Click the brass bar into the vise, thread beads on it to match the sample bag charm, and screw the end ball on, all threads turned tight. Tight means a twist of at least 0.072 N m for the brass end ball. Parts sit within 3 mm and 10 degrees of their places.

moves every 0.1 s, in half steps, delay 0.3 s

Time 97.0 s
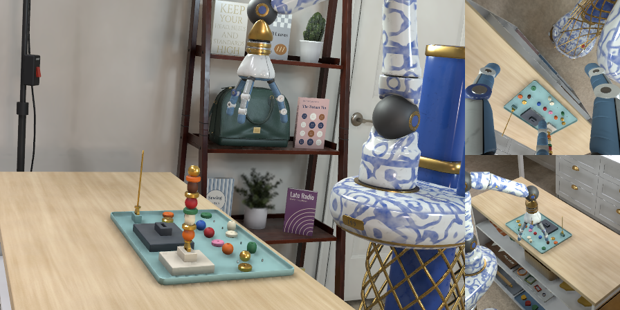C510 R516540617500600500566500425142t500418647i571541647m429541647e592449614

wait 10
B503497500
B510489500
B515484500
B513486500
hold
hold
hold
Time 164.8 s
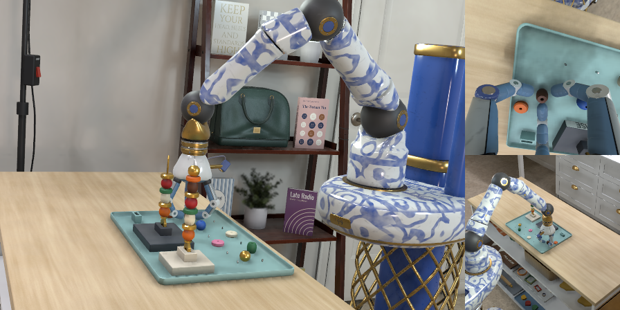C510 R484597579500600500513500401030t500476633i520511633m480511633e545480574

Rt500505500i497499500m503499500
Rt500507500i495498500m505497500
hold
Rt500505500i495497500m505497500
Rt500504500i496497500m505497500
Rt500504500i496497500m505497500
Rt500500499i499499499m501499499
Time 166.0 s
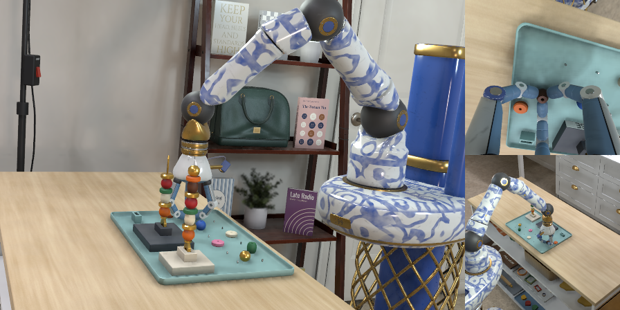C510 R484597579500600500513500401015t500484633i514508633m487507633e545480574

R500480500
R500460496
R498438487500502500500
R494418474500506500500
R488406463500510500500
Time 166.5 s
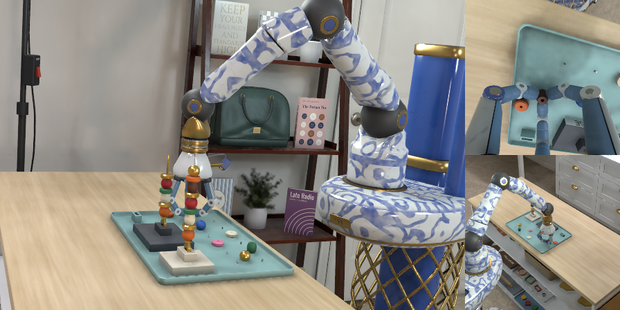C510 R484595579500600500513500401013t500485632i513507632m488507632e546479574

R487408453500514500500e532484488
R487412444500514500500
R483414435500514500500
R482418433500514500500
R481424427500514500500
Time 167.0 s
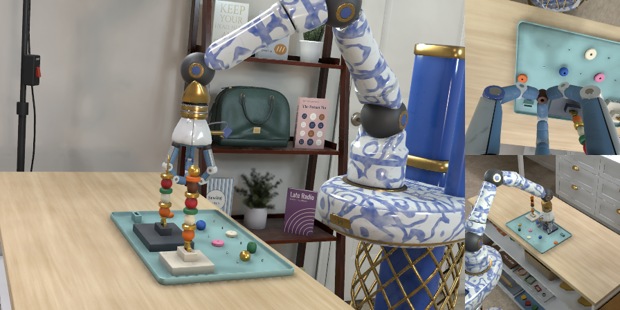C510 R482574572500600500506500400013t500485632i513507632m488507632e554472574

R478432421500514500500
R478450421499512498500
R481470427499508498500
R485486445498504501500m507494495
R491496464498502501500
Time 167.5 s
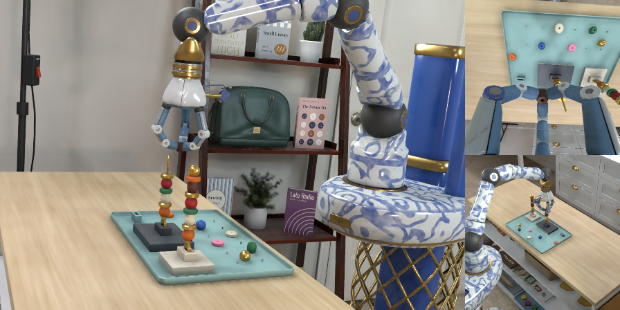C510 R478552553499600500493500400013t500485632i513507632m488507632e556474570

R496500484
hold
hold
hold
hold
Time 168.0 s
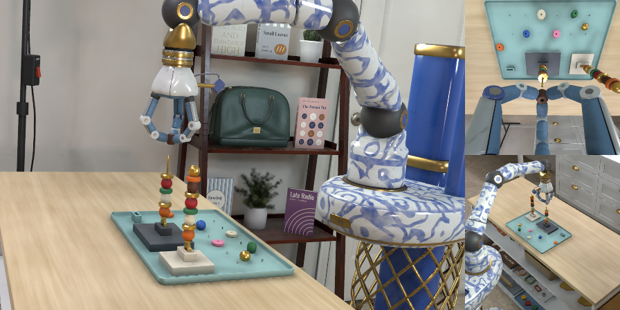C510 R474548540500600500489500401013t500485632i513507632m488507632e551480567

R497510499
R495522498
R496528497e499512489
R498526501
R500522500
R500520500
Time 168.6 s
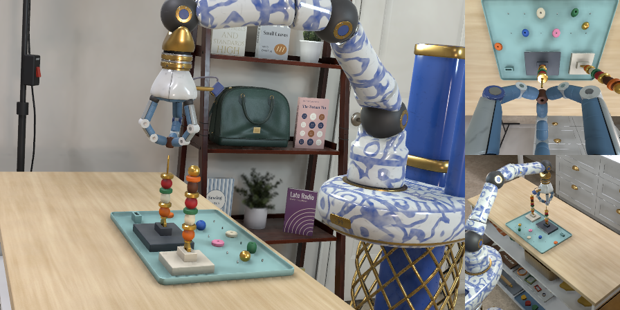C510 R474551540500600500489500401013t500485632i513507632m487506632e551481567

R500530500
R500540500
R500536500
R500522500
R500510500
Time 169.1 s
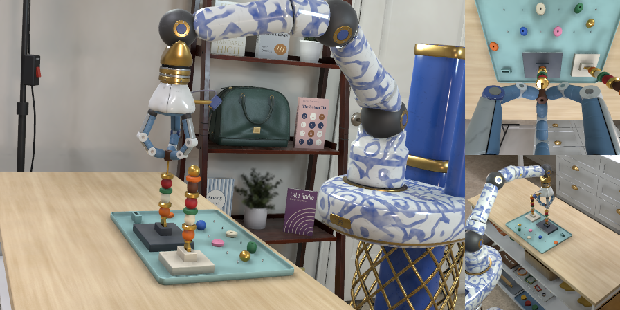C510 R474558540500600500489500401013t500485632i513507632m488506632e551483565

hold
hold
Rt500504498i494496496m505496496
Rt500501499i498499499m502499499
Rt500499500i501500500m499500500
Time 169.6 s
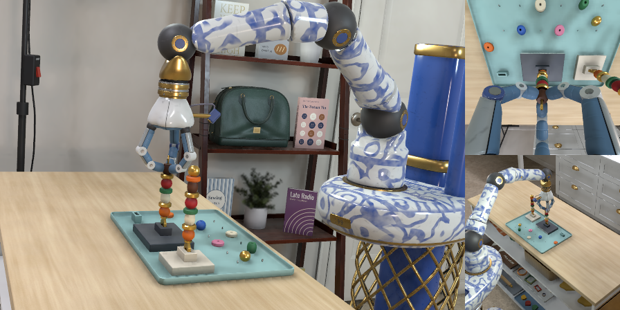C510 R474563540500600500489500401013t500485632i513507632m488506632e550484564

Rt500499500i501501500m499501500
Rt500498500i502501500m498501500
Rt500498500i502501500m498501500
Rt500494500i505503500m494503500
Rt500493500i506504500m494504500
Rt500495500
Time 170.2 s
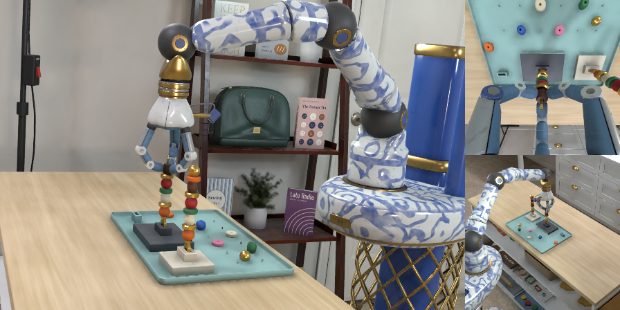C510 R474563540500600500489500401017t500483632i514508632m486507632e550484564

Rm497503500
hold
hold
R500498500
R500486500
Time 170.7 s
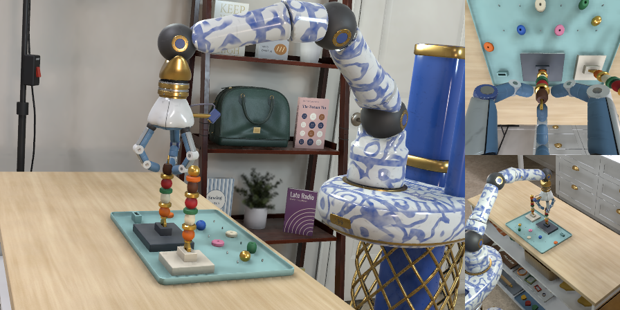C510 R474563540500600500489500401032t500476632i520512632m480512632e550484564

R500466500
R500438504500506500500
R500424513500512500500
R500462545500518500500e509478513
R499512577500524500500e511480512
R500544592500528500500
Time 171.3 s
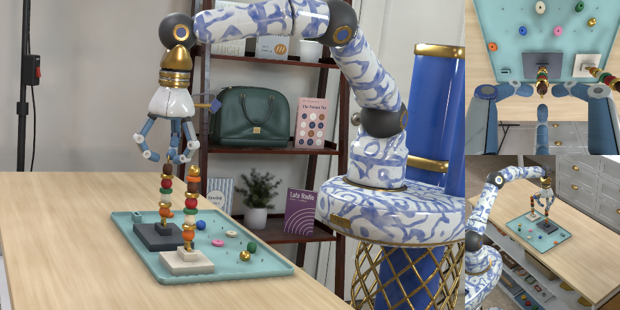C510 R474556540500600500488500401032t500476632i521512632m479512632e551482565

R500558594500528500500
R499564590500528500500
R499566586502528499500
R499574581502528499500
R499580570500526500500e473522500
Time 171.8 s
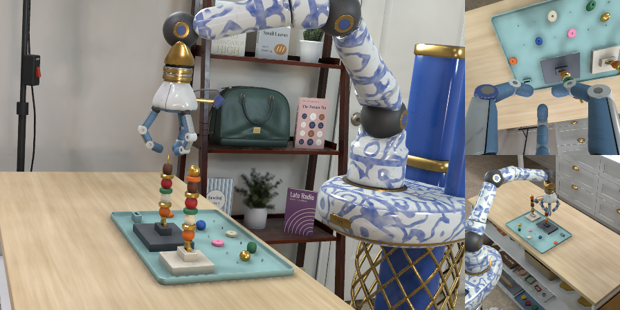C510 R473559559499600499466499406032t500476632i521512632m479512632e552477570

R500582549500522500500
R500578531503518501500
R500558513
R500536504
R500516500498500501500
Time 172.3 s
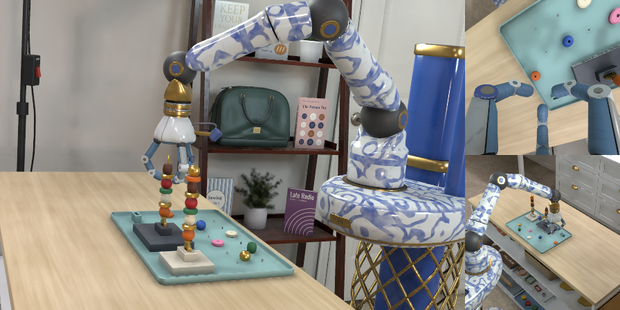C510 R473579579500600499444499417032t500476632i521512632m479512632e546481571

R500504500
R500500500
hold
hold
R500508500
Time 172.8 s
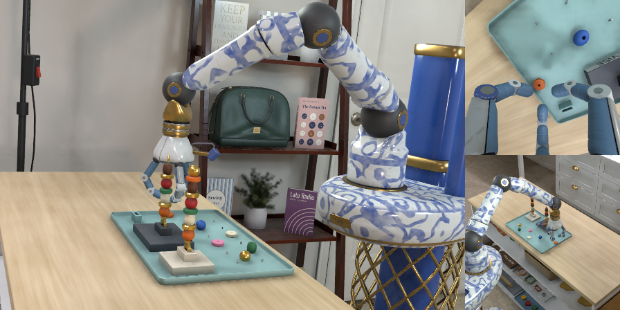C510 R473588581500600499441499419032t500476632i521512632m479512632e543484571

R500518500
R500530500
R501536502
R501530502
R500522500
R500514500
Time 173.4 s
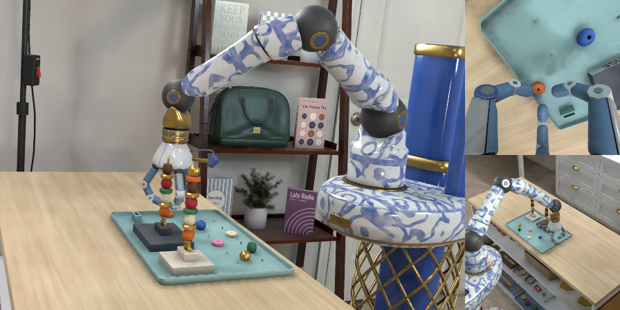C510 R473593580500600499441499419032t500476632i521512632m479512632e542486571

R500508500
R500504500
hold
hold
hold
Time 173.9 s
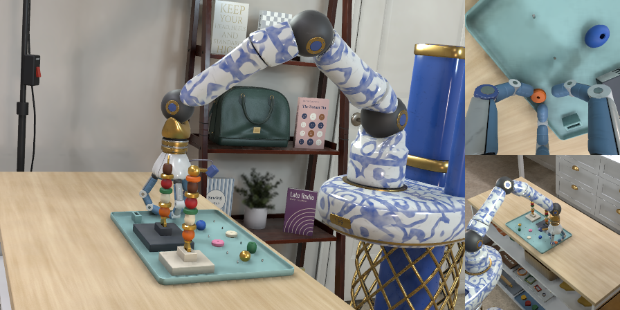C510 R473598581500600499441499419032t500476632i521512632m479512632e540489570

Rt500505500i496498500m504498500
hold
Rt500505500m504498500
Rt500503500i496498500m504497500
Rt500503500i496498500m504497500
Rt500503500i496498500m504497500
Rt500499500i496497500m500499500
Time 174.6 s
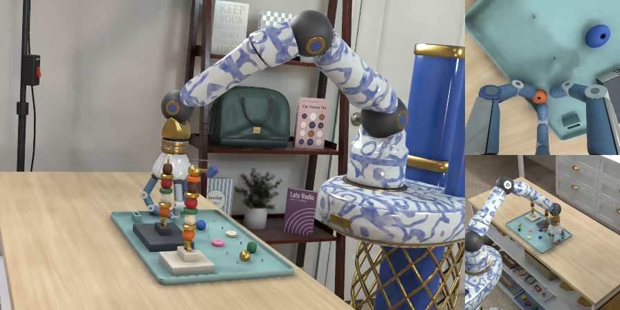C510 R473598581500600499441499419024t500480632i517510632m482511632e540489570

Ri499499501
Rt500502498i497498498m504498497
Rt500505497i495497496m508496495
Rt500506497
hold
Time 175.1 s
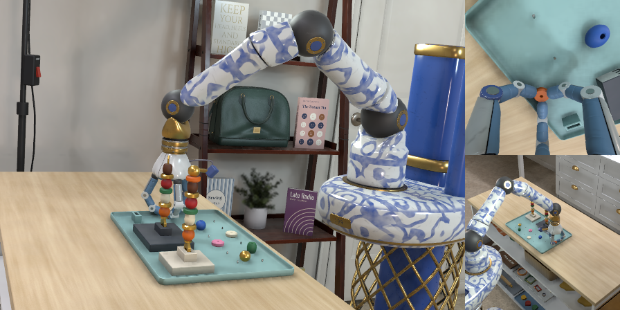C510 R473598581500600499441499419020t500481633i514508633m484509633e540489570

R500496500
R500488500i494497495
R500468500i493497495m508495495e513488495
R501442497500496500500
R502420486502488499500m508494495
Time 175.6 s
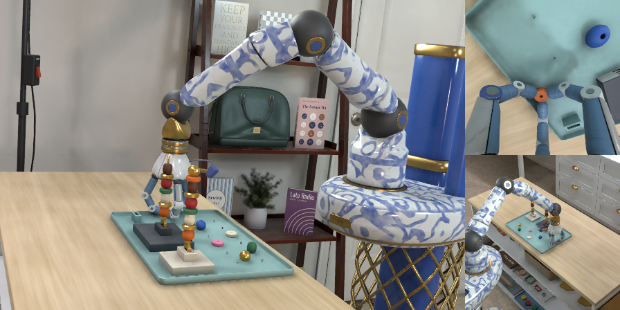C510 R473598581500600499441499419019t500481633i514508633m484509633e540489570

R501404475502482499500
R501402457500476500500t500507496i492496495m509494494
R502408443500472500500m510493493
R502418429502470499500e525486492
R501426419501470497500e518496487
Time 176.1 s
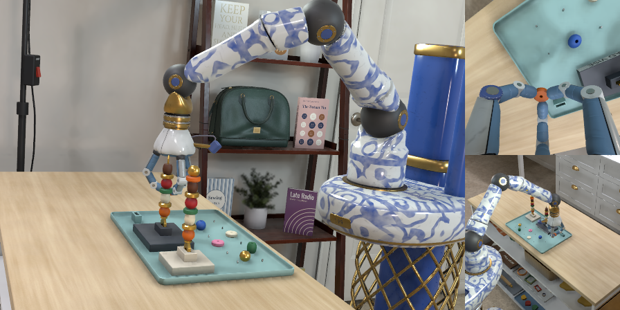C510 R473581578500600500447500415019t500481633i514508632m484509633e546481571

R501430414499472498500e512502487
R500432412500472500500
R501436417500474500500
R501444423499478498500
R500462442499486498500
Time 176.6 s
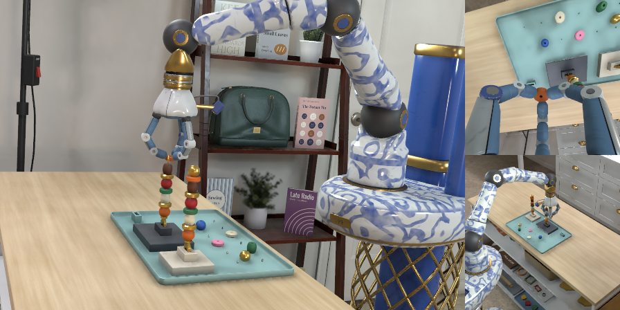C510 R474559559500600500472500404019t500481633i514508632m484509633e552477569

R501486462500492500500
R501502479
hold
hold
hold
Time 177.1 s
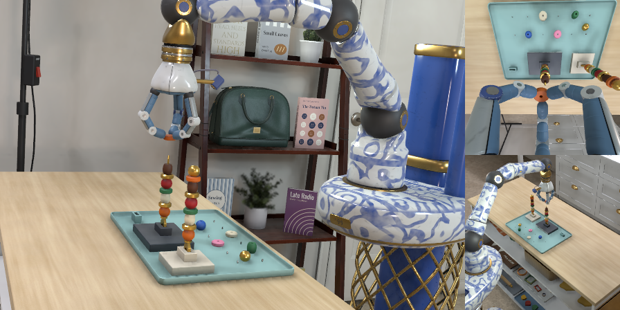C510 R474546541500600501489501401019t500481633i514508632m484509633e551480567

hold
hold
R500512500
R499526498
R501534497
R502532499
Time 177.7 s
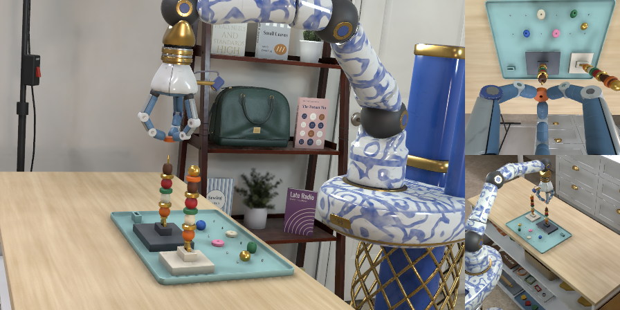C510 R474547540500600501489501401019t500481633i514508632m484509633e551481567

R500526500
R500520500
R500518500
R500518500
hold
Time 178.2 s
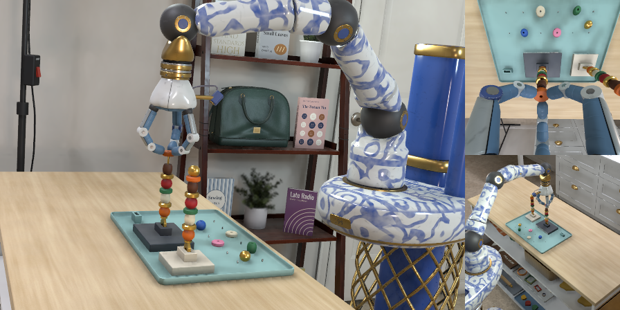C510 R474555540500600501489501401019t500481633i514508632m484509633e551482565

R500502500
hold
Rt500508495i492497496
Rt500506497i494498497m508494495
Rt500502499i498499499m503498498
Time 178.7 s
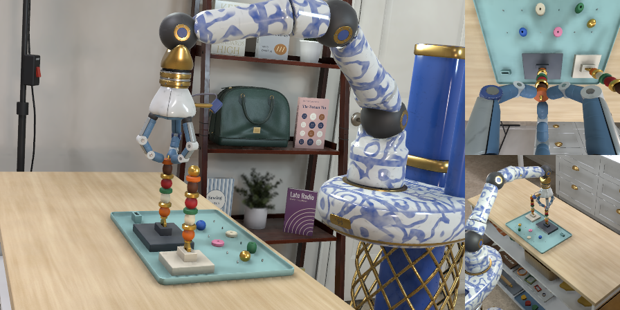C510 R474558540500600501489501401019t500481633i514508632m484509633e551483565

Rt500499500i501500500m499500500
Rt500498500i501501500m499501500
Rt500497500i502501500m498501500
Rt500496500i505503500m496502500
Ri505503500
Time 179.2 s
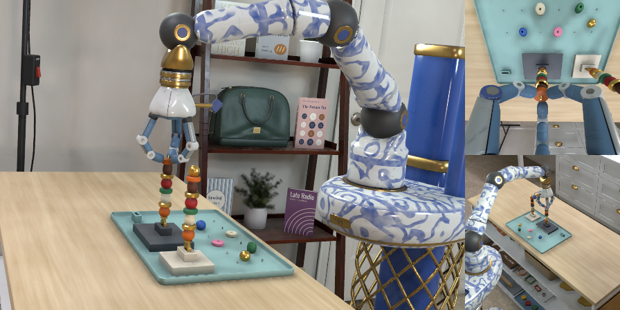C510 R474558540500600501489501401020t500481633i514508632m484509633e551483565

hold
hold
hold
R500498500
R500486500
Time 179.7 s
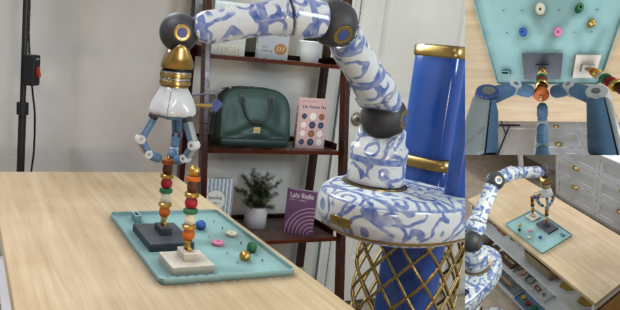C510 R474558540500600501489501401030t500477633i519511632m480511633e551483565

R500470500500498500500
R503446501500490500500
R510432497500480500500e509482509
R531452486499472498500e526476503
R553484476499468498500
R561512474500464500500
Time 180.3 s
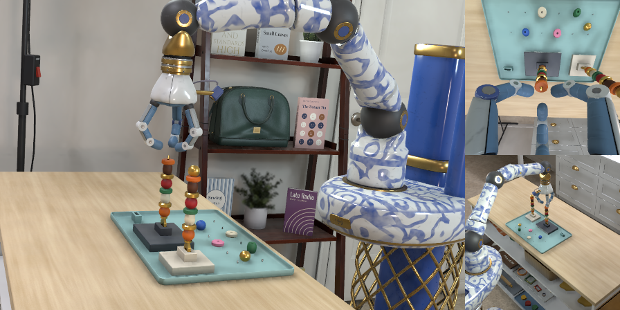C510 R475550540500600501494501400030t500477633i520511632m480511633e551481566

R559524475500464500500
R556528474500464500500
R554528475500464500500
R554528477502464499500
R554528477502464499500
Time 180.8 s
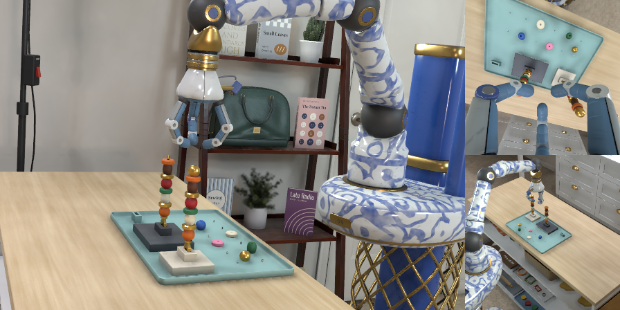C510 R488549534500600500525500403030t500477633i520511632m480511633e561474566

R553528476499464498500
R551530477499464498500e525492496
R546534479500464500500
R544540480500464500500
R540548482500464500500
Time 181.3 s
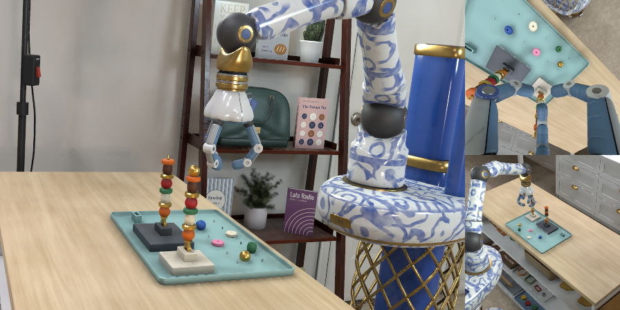C510 R503557527500600500556500417030t500477633i520511632m480511633e569469567

R535556485500464500500
R526564489500464500500
R519570493500464500500
R511572495500468500500
R505570497499472498500e483528480
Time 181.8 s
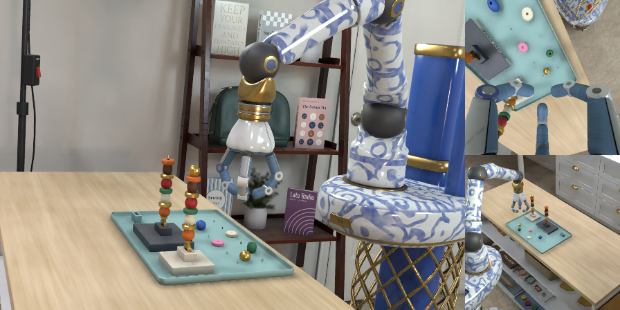C510 R514570522500600500580500441030t500477633i520511632m480511633e573469565

R500554500499484498500
R498534501500494500500
R500514500
R501504502
hold
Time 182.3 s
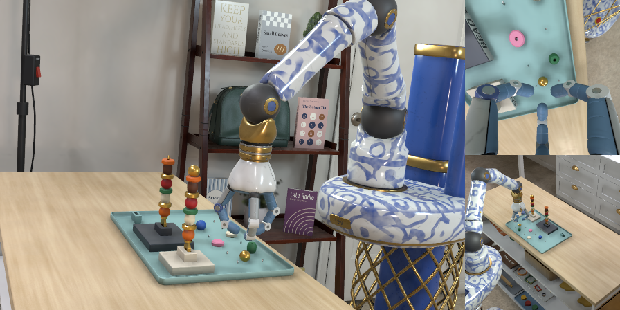C510 R515587521500600500592500461030t500477633i520511632m480511633e569475560

hold
hold
R501512502
R503526501
R503536501
R501540502
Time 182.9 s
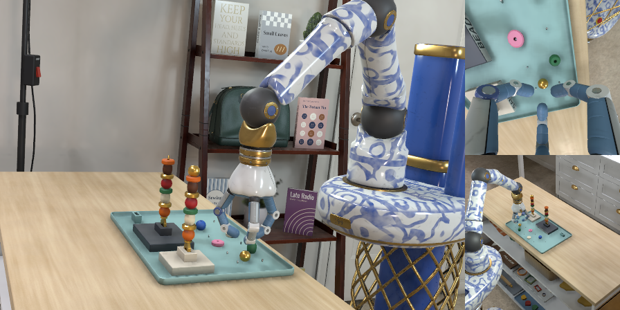C510 R516588522500600500592500461030t500477633i520511632m480511633e568476560

R501532502
R500518500
hold
hold
hold
